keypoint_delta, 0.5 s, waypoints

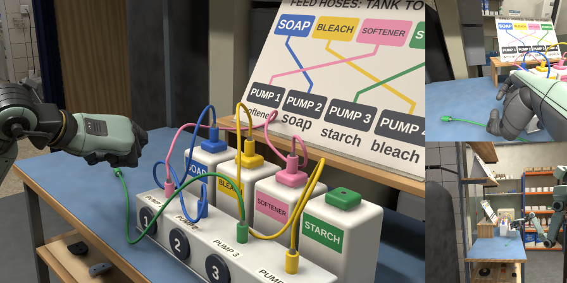R -190 322 843, 1 77 64, 97 -17 19, 13, tips 22 33 129, 23 79 131, 8 52 90, -14 48 80. Base. Camera 443, 0 32 95, 100 0 0

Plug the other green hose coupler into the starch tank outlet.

R487560678456516461461523476t500500500i500500499m500500500r500500500
